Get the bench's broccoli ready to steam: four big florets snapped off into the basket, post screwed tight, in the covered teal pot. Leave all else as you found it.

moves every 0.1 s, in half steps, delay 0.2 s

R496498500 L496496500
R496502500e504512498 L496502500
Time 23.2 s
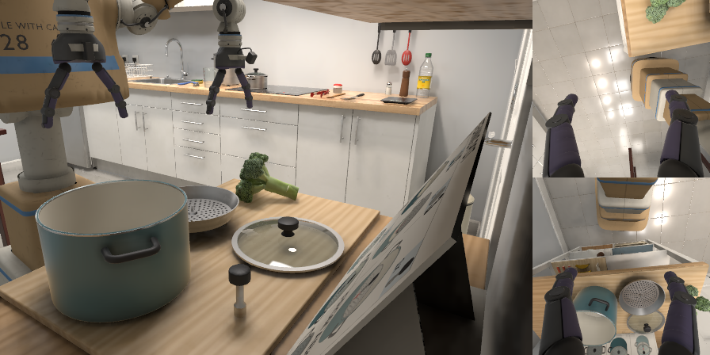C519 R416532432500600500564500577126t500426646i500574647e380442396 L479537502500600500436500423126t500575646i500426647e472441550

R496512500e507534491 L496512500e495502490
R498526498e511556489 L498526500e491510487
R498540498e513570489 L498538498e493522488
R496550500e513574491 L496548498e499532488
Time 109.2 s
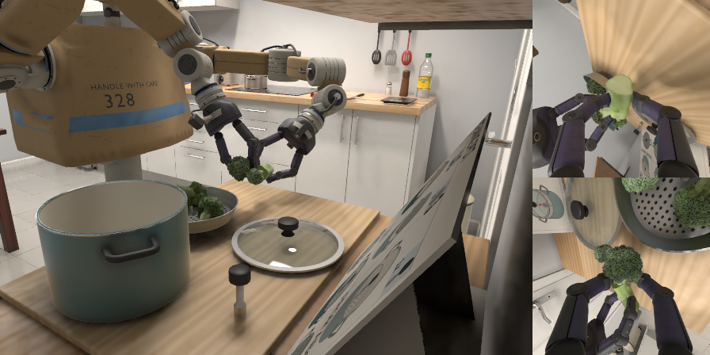C519 R492559438548584475431554548009t500488646i500514647e429467424 L501565450436560452575563479022t500518646i500480645e514511530

R494498494t500514494i500478489
Rt500512495i500481491
R491496493t500511496i500482492
R489494493t500510496i500484493
R489492491t500509496i500485493
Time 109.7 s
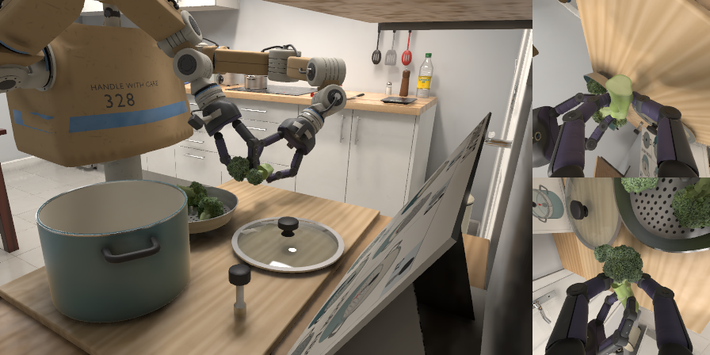C519 R492559438548584475431554548010t500488646i500515647e429467423 L501565450436560452575563478022t500518646i500480645e514511530

R487492489
R487492489t500508497i500486494 L500500506
R487492489
R489492489t500507497
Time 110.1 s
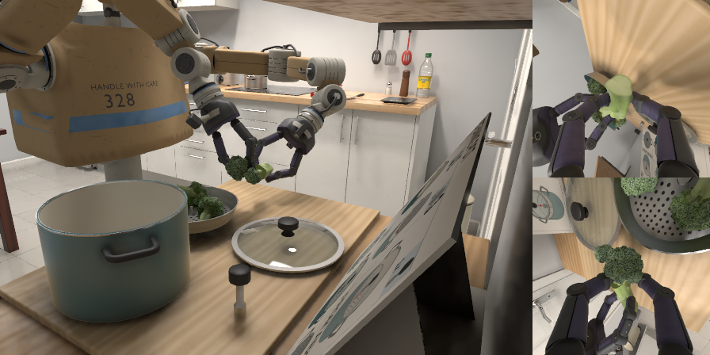C519 R491559437548584476430554548010t500488646i500515647e428467422 L501565450436560452575563478022t500518646i500480645e514511530

R491492489
hold
hold
Rt500506497i500487494
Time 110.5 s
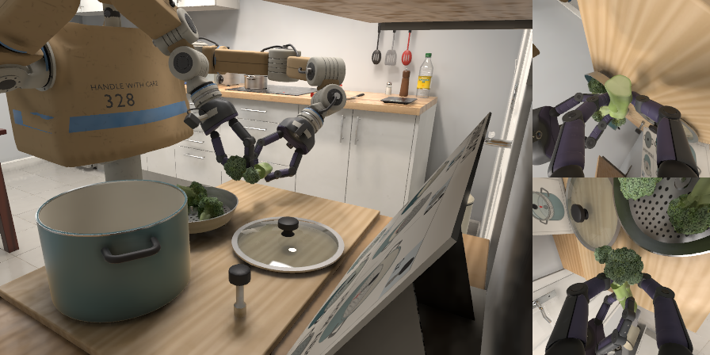C519 R490559437548584476430553548011t500488646i500515647e428466422 L501565450436560452575563477022t500517646i500479646e514511529

Rt500506498i500488495
Rt500505498i500489495
hold
Rt500504498
Ri500489496
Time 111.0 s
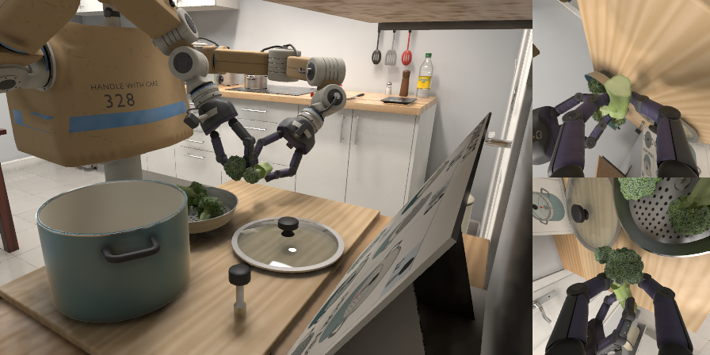C519 R490559437548584476430553548011t500488646i500516647e428466422 L501565450436560452575563477022t500517646i500479646e514511529

Ri500490496
hold
R491492491t500504499
R489492489
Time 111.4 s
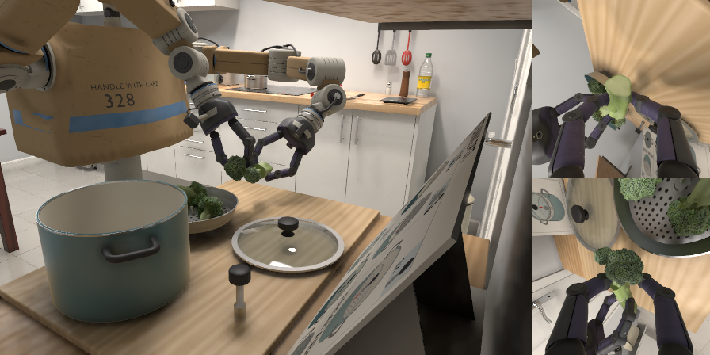C519 R490559436548584476430553548012t500488646i500516647e428466422 L501565450436560452575562477022t500517645i500479646e514511530

R487492489
R487492487
R487490487
R487490487 Lt500472485
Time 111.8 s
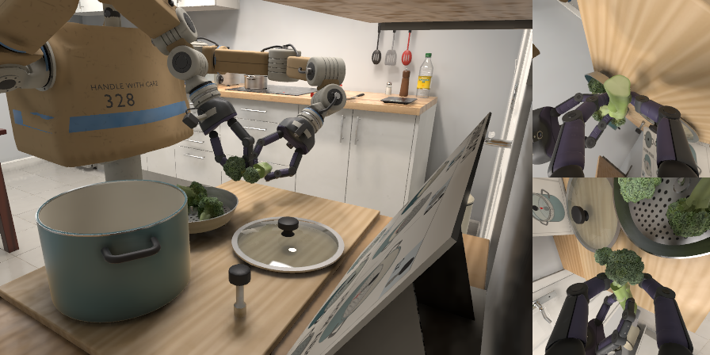C519 R490558436548584476430553548012t500488646i500517647e427466421 L501565450435560452575562477022t500516645i500478646e514511529

R494494496t500504498i500496499 Li500547470
R496498498t500503499
Rt500502501i500501503
hold
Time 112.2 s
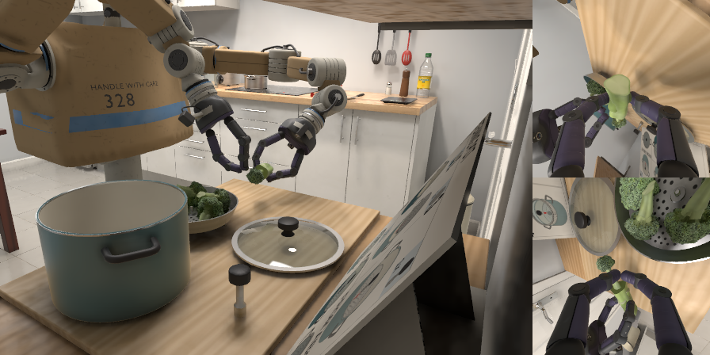C519 R488557434548584475430554548000t500492645i500507644e426465420 L502565451436560452575562478022t500516645i500478646e514511530

Rt500503501i500499502
R496496498i500496500
R494492496t500502499i500496499
R491484493t500505498i500492497
R487478483498496500500i500494497
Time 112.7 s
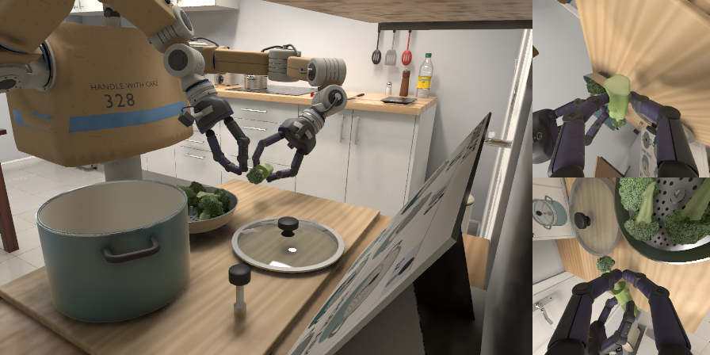C519 R488557434548584475430554548000t500494647i500508647e426465419 L502565451436560452575563478022t500516645i500478646e514511530

R486472471496492502500t500503499i500495498
R489472459492486505500t500494500i500504500 L496498500498504498500
R494476448488480507500t500482500i500517500 L498500500498508494500
R499482438485472511500t500479500i500523500 L500500500495512490500
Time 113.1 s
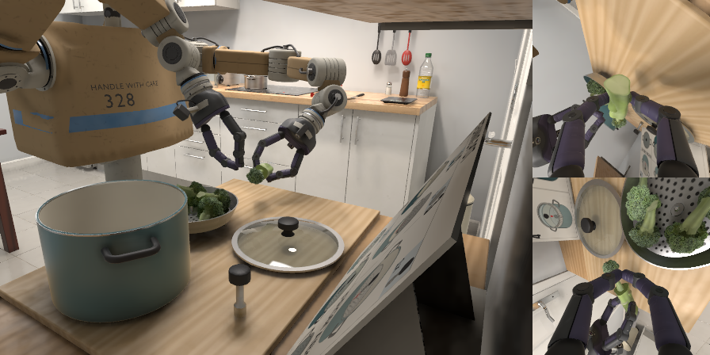C519 R486553429548584475428554544000t500494646i500507647e421462414 L502565451436560452575562478022t500516645i500478646e514511529

R507488433483466511500t500481500i500520500 L500500500493518488500
R511494429483464511500 L502502502491524487500
R513498429481462513500 L504504500491528483500
R513498431481462513500 L504504500491528481500
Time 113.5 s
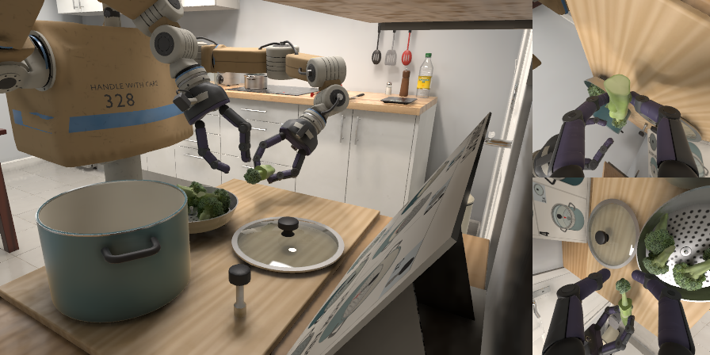C519 R487550416547585476417551520040t500471646i500528647e415462405 L503566450435563457576556467022t500516645i500478646e511507523

R513496431481464511500e494520468 L504504502489530481500
R515496431479462512500e496528466 L504504504489530481500
R513498431479462512500e497534464 L504504502489530481500
R511500431481462511500e500534466 L506504502489530481500
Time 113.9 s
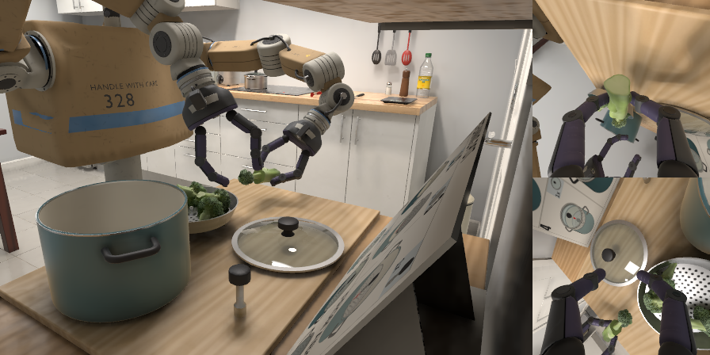C519 R491550400544587477410543489046t500469646i500531647e413465398 L505568450435569467573542446022t500516645i500478646e506503516

R509500431481462511500e502530474 L504506502489532481500
R505502431479462512500e500528478 L502506502489530481500
R501504434479462512500e501528480 L502504504489528481500
R495506434481464511500e500530478 L504504504489530483500
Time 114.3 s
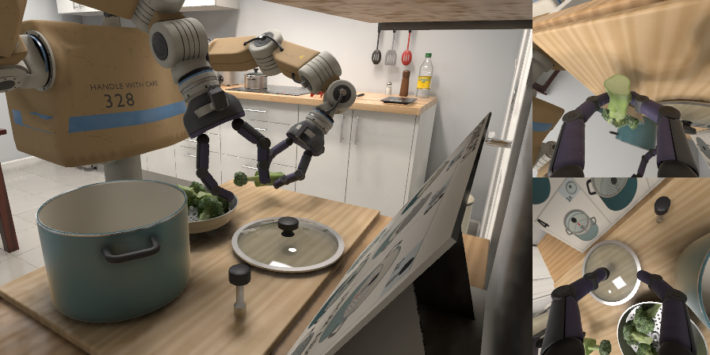C519 R493551384543587477415531458046t500469646i500531647e412471392 L506570450439575476562527427022t500516645i500478646e502502511

R491510434481464511500e498534476 L504504502489530483500
R485514431479462512500e494530476 L504506502489530481500
R479514435481464511500e492528478 L502506504489528483500
R478512445485470511500e491526481 L502506506491524485500
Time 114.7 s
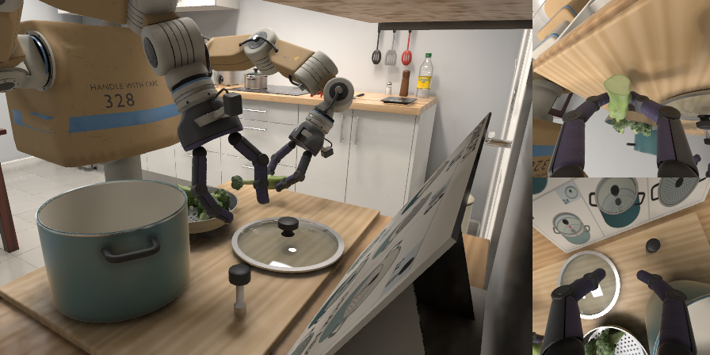C519 R493553369541588476428515432046t500469646i500531647e410477386 L508572450445582482546512412022t500516645i500478646e500501509

R481512457487476509500e495524484 L502508506491520487500
R486508471488484505500e497520488 L502510504493516490500
R489504483492490503500e500514494 L500512506495510492500
Re504508500 L496510506498506496500
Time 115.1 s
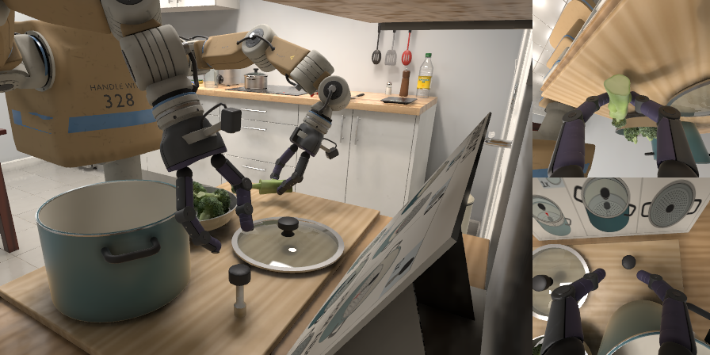C519 R488557357540588475444502417046t500469646i500531647e407481382 L510574450451586486531502405021t500516645i500478646e499500508

L498506504
L498504504
hold
L496498506
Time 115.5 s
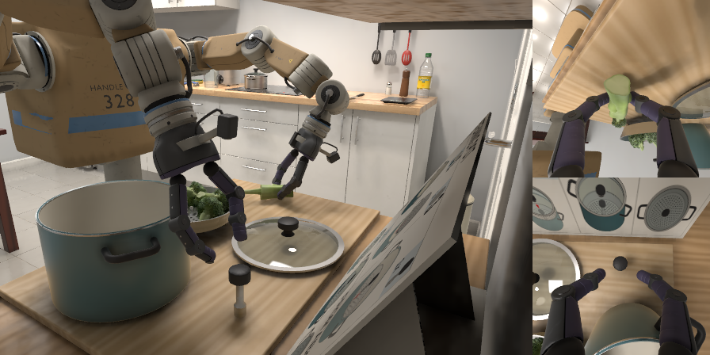C519 R488557355540588475446500416046t500469646i500531647e406482382 L510577450453587487527500404021t500516645i500478646e499502508

hold
hold
hold
hold
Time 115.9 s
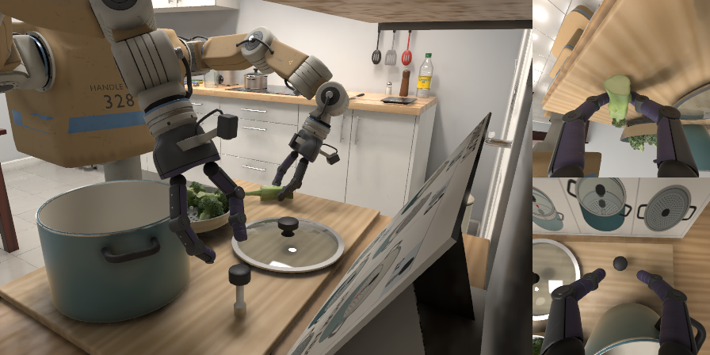C519 R488557355540588475446500416046t500469646i500531647e406482382 L510577450453587487527500404021t500516645i500478646e499501508

hold
R500496506 L499498508
hold
L498496506
L498496506
hold
Lt500475487i500544473
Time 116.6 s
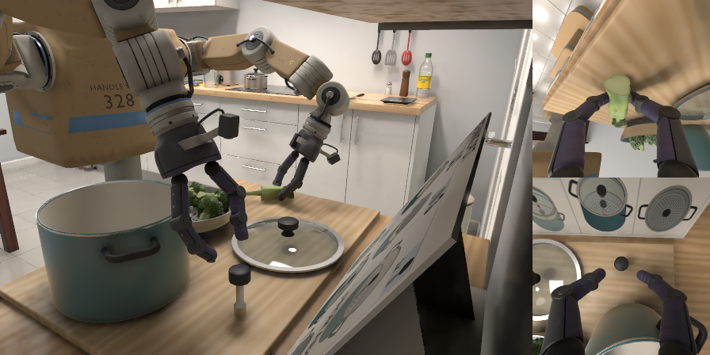C519 R488557356540588475446500416046t500469646i500531647e407482382 L510577451453587487527500404021t500516645i500478646e499501508

R502502502 L496500504t500479490i500539478
R504508500 L496502504t500485494i500530487
R508516497 Lt500494498i500510497
R514522495 Lt500500499i500499501
R514526493 Lt500502499i500497500
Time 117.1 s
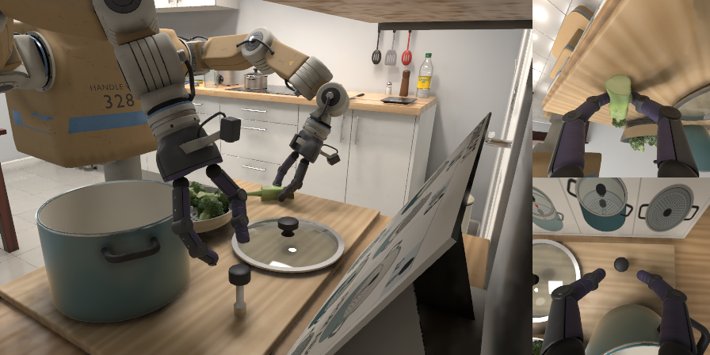C519 R489559355540588475446500416046t500469646i500531647e408484382 L510578451453587487527500404022t500518646i500479646e499502508

R512522495500500500500 Lt500504500i500495500
R506516498 Lt500516500i500486499
R502508500 Lt500516501i500487500
Lt500510500i500493500
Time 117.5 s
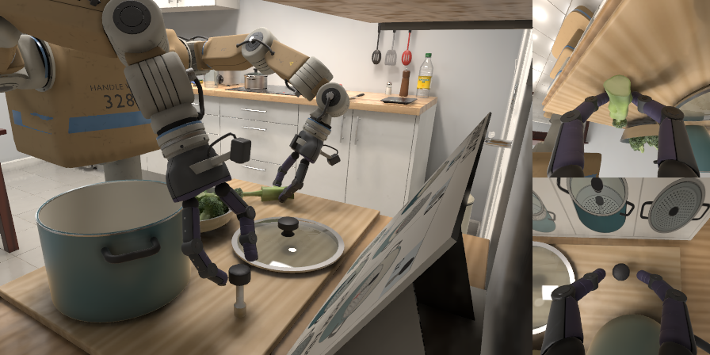C519 R492565353539589475446500416046t500469646i500531647e412488383 L510578450453587487527500404036t500525646i500472647e499502508

R500498504t500506500i500495500 Li500499500
L496490506
R498496504t500506500i500495500 L497480508
Rt500506500i500495500 L495464512500496500500i500501500
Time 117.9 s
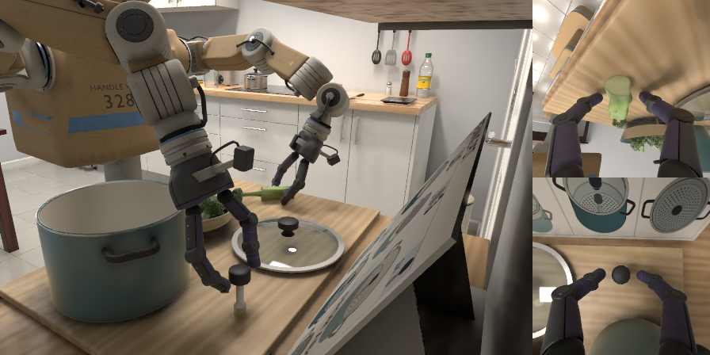C519 R492566353539588475446500416038t500473646i500528647e412488383 L510578451453587487527500404053t500535646i500465646e499501508

Rt500506500i500495500 L489452519500494500500
Rt500506500i500495500 L482444531500488500500
Rt500506500i500495500 L473444544500484500500
Rt500503500i500495500 L466444557500478502500
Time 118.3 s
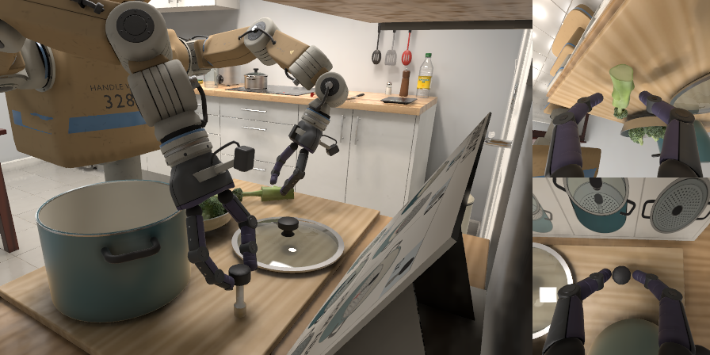C519 R492566353539588475446500416027t500479646i500523647e412488383 L509570453454587485531500405053t500535646i500465647e503490515

Rt500506498i500492498 L461446567500474502500
Rt500511495i500483494 L459448571500472502500
Rt500516493i500477490 L459452571500472502500
L461458565502474502500
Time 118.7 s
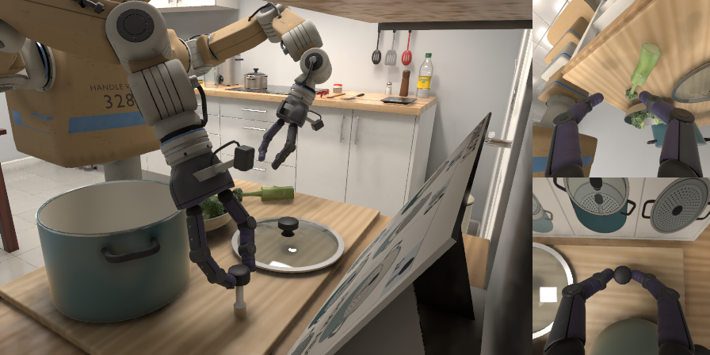C519 R492566353539588475446500416023t500482647i500522647e412488383 L502558465457587476547499412053t500535646i500466647e510479539

Rt500516493i500476490 L464462557502478502500
Rt500516494 L473472542500484502500
L482480529500490502500
L491490513502496502500
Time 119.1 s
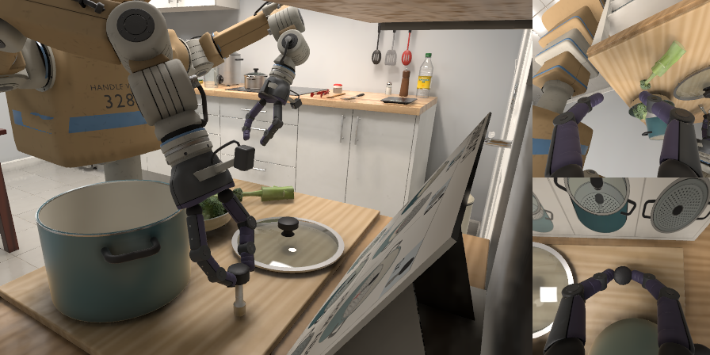C519 R492566353539588475446500416021t500483646i500521646e412488383 L494550477463587468563499422053t500535646i500466647e512476558

L496496504
hold
hold
hold
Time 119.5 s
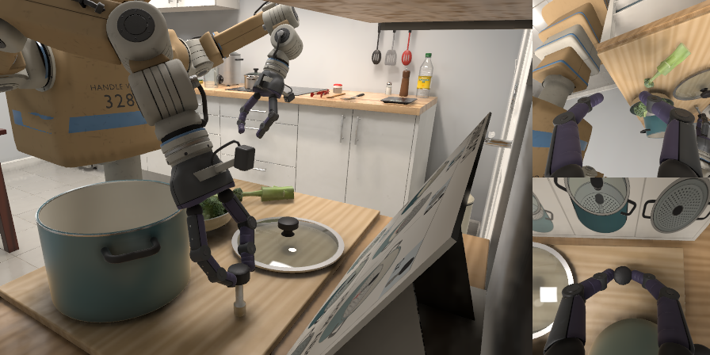C519 R492566353539588475446500416021t500483646i500521646e412488383 L493548480463587468565500424053t500535646i500466647e511476560

hold
L498498498
R496496500
hold
hold
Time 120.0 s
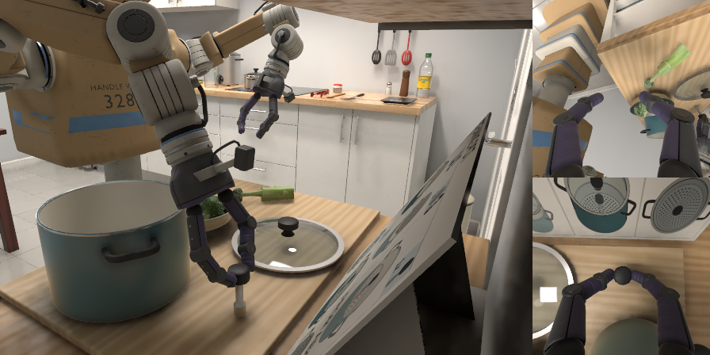C519 R492566353539588475446500416021t500483646i500521646e412488383 L493548480463587468565500424053t500535646i500466647e511476559

hold
R496490504
R495480508
R489468521
R483458537
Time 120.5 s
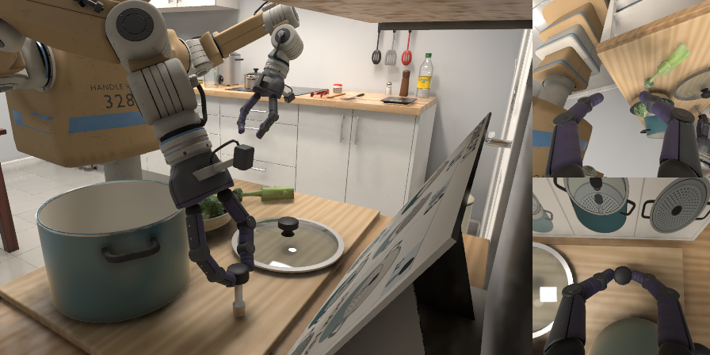C519 R492564353539588475446500416021t500483646i500521646e412487383 L493548480463587468565500424053t500535646i500466647e511476559

R474452558
R467448575
R464448585
R461448591
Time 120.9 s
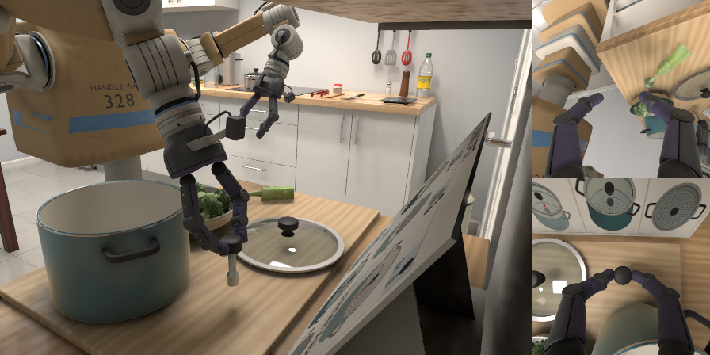C519 R488556363540588474446500416021t500483646i500521646e406479383 L493548480463587468565500424053t500535646i500466647e511476559

R461452591
R461454593 L498498500
R461458595
R459468595
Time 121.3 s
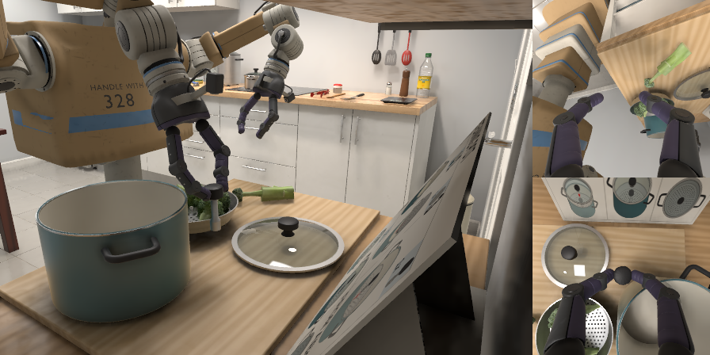C519 R479544385540588474446500416021t500483646i500521646e401470385 L493548480463587468565500424053t500535646i500466647e511476559

R459484597e507458538
R459500597e511456547
R462516589e521472543
R467526575e529488534
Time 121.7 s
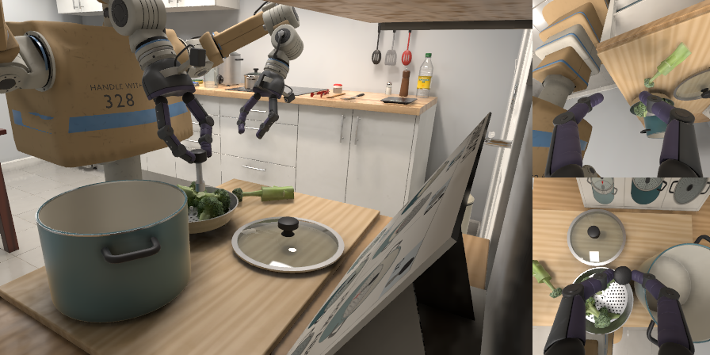C519 R471540403540588474446500416021t500483646i500521646e402461394 L493548479463587468565500424053t500535646i500466647e512476559

R476524556
R484516533
R491506515
hold
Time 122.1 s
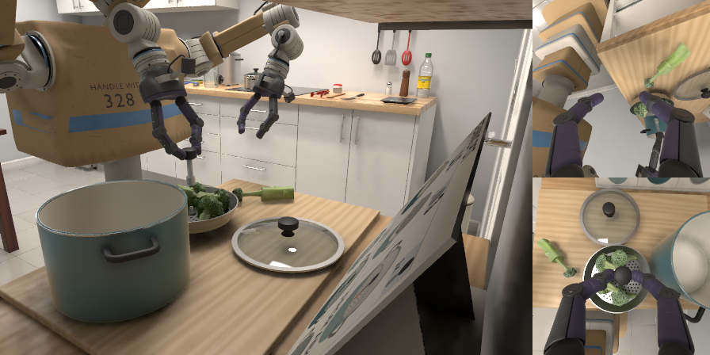C519 R466545417540588474446500416021t500483646i500521646e407459400 L493548480463587468565500424053t500535646i500466647e512476559

R496498502
hold
hold
R498498500
hold
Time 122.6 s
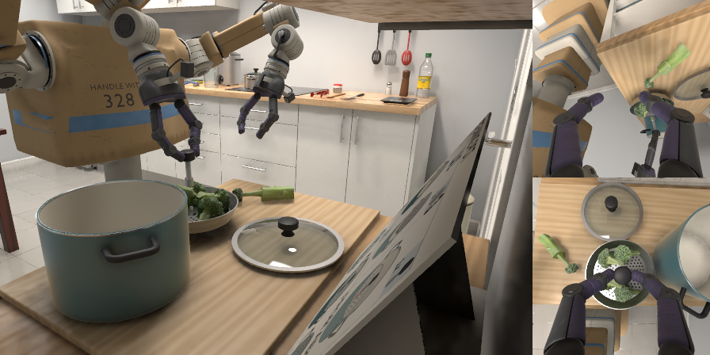C519 R465546418539588475446500416021t500483646i500521646e407459400 L493548480463587468565500424053t500535646i500466647e512476559

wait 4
R498498500
hold
hold
R498504500
R498512500
R496520500
R496526498
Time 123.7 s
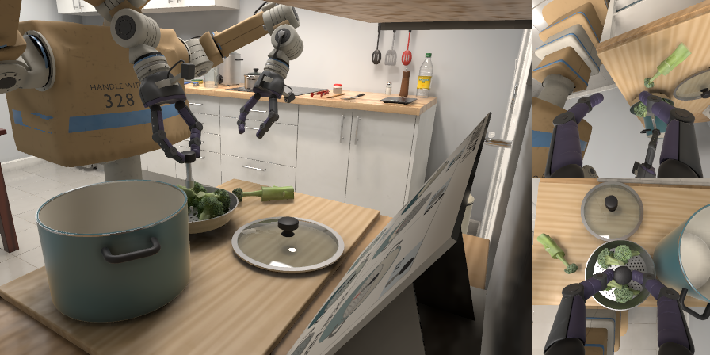C519 R465547418539588475446500416021t500483646i500521646e408460400 L493548480463587468565500424053t500535646i500466647e512476559

R498528498
R498526500
R498518502
R498508500
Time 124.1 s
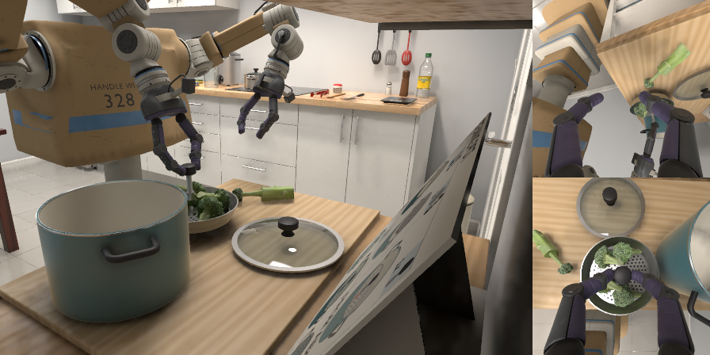C519 R465554418539588475446500416021t500483646i500521646e412464399 L493548480463587468565500424053t500535646i500466647e512476559

hold
R496498500
hold
hold
hold
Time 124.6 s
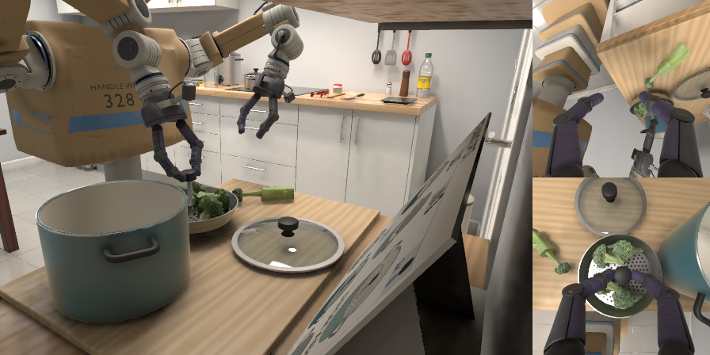C519 R465555418539588475446500416021t500483646i500521646e412464399 L493548480463587468565500424053t500535646i500466647e511476559

hold
R498500502
R498502502
R496506500
R496508500
R498506500
R498508500
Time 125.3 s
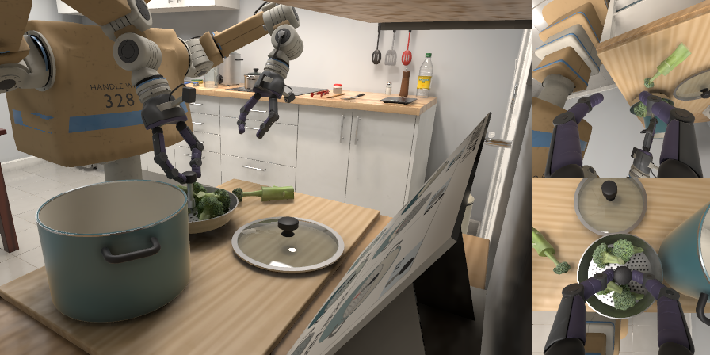C519 R465556418539588475446500416021t500483646i500521646e413465399 L493548480463587468565500424053t500535646i500466647e512476559

R496510500
R498496500
R498496500
hold
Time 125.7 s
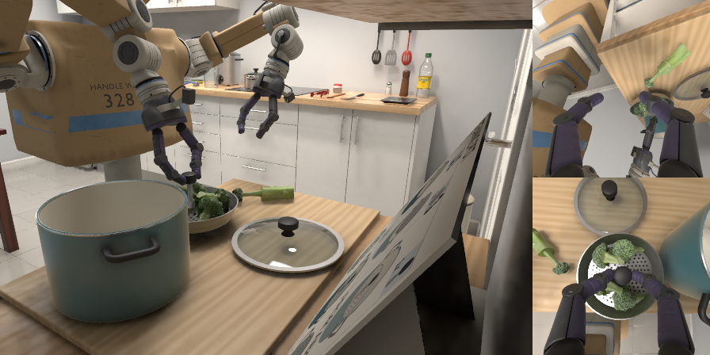C519 R466556418539588475446500416021t500483646i500520646e413465399 L493548480463587468565500424053t500535646i500466647e512476559

hold
hold
hold
hold
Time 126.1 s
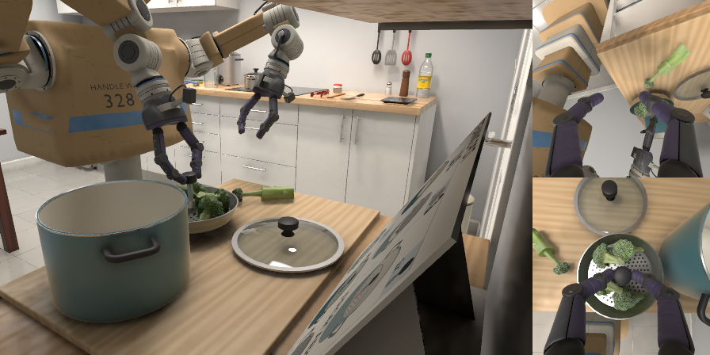C519 R465556418539588475446500416021t500483646i500520646e413465399 L493548480463587468565500424053t500535646i500466647e512476559

R496498502
hold
R498500502
R498502502
R498504500
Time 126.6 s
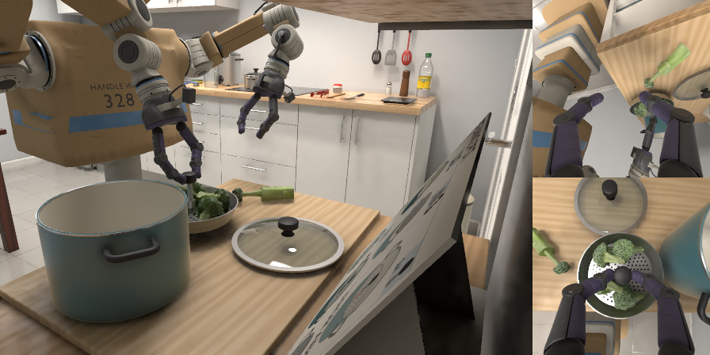C519 R465556418539588475446500416021t500483646i500521646e414465399 L493548480463587468565500424053t500535646i500466647e512476559

R496506500
R496508500
R498498500500500500500
hold
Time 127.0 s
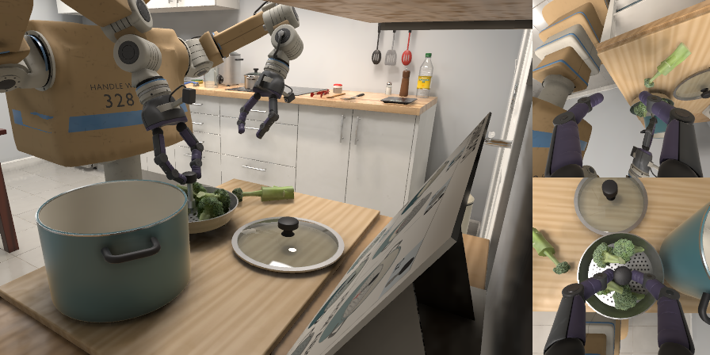C519 R465557418540588474446500416021t500483646i500520646e414465399 L493548480463587468565500424053t500535646i500466647e512476559

hold
hold
hold
hold
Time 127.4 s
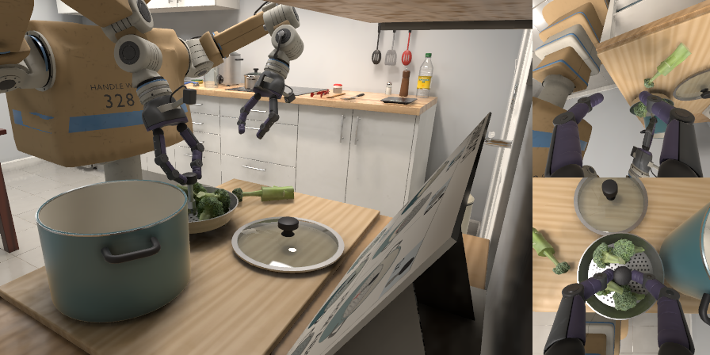C519 R465557418539588475446500416021t500482646i500520646e414465399 L493548480463587468565500424053t500535646i500466647e512476559

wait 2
R496500500
R496502500
R498502500
R498502500
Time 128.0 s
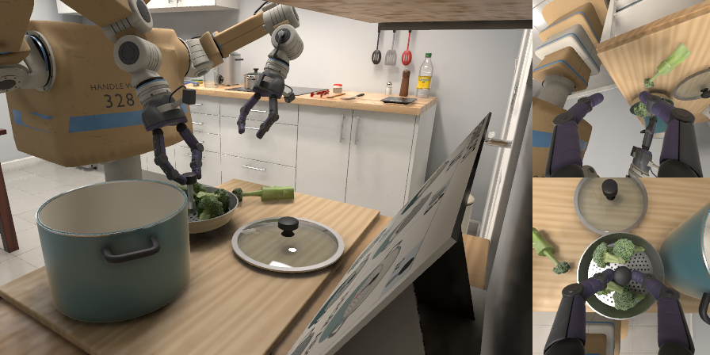C519 R465557418540588474446500416021t500482646i500520646e414466399 L493548480463587468565500424053t500535646i500466647e511476559

hold
R496502500
hold
hold
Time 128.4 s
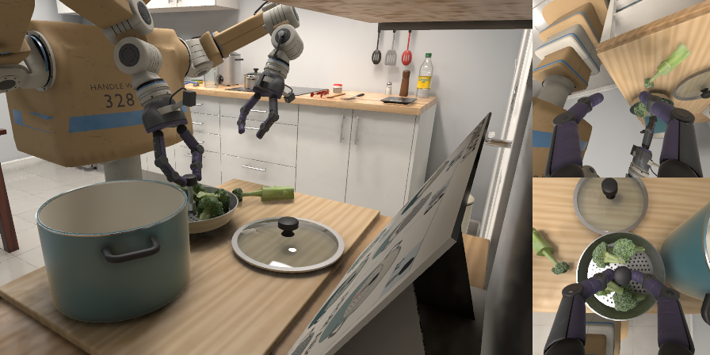C519 R465558418540588475446500416021t500482646i500520646e414466399 L493548480463587468565500424053t500535646i500466647e511476559

R498498502
hold
hold
Rt500513495i500482494
Rt500505498i500493498
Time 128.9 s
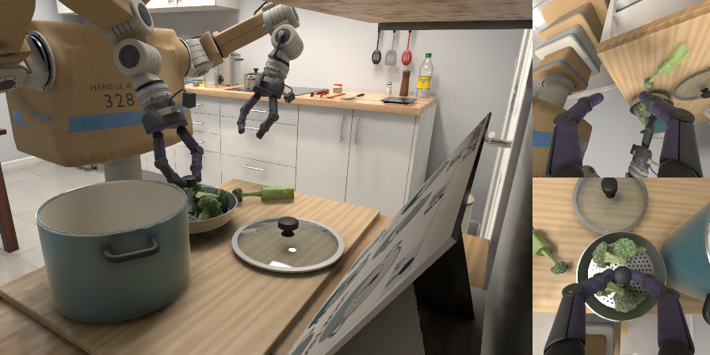C519 R465558418539588474446500416022t500482646i500521646e415466399 L493548480463587468565500424053t500535646i500466647e511476559

Rt500499500i500501500
Rt500497500i500503500
Rt500495500i500504500
Rt500491500i500506500
Rt500493500
Rt500496500i500501500
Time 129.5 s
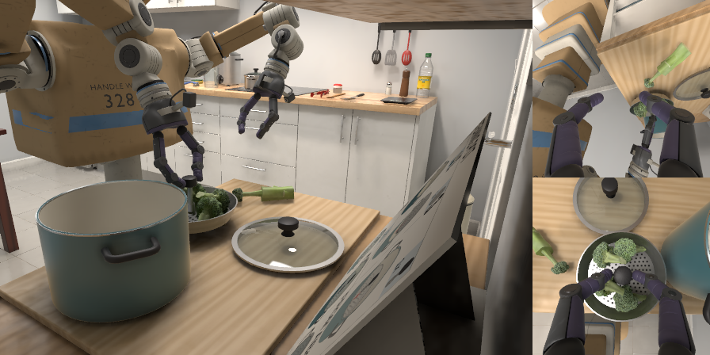C519 R465558419540588474446500416032t500476646i500526646e415466399 L493548480463587468565500424053t500535646i500466647e512476559

R496498500500498500500
R496498500500494502500
R498498498500488506500
R498496498499478512500
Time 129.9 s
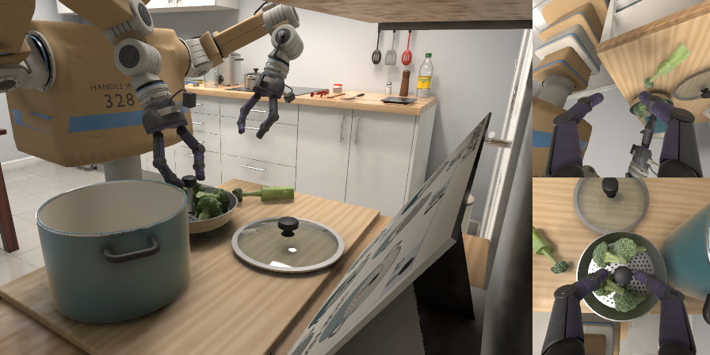C519 R465558419539589475448499415038t500473646i500527647e414466399 L493548480463587468565500424053t500535646i500466647e511476559

R498496498497468518500
R500496498496460522500
R500496498496454524500
R500496498498452526500
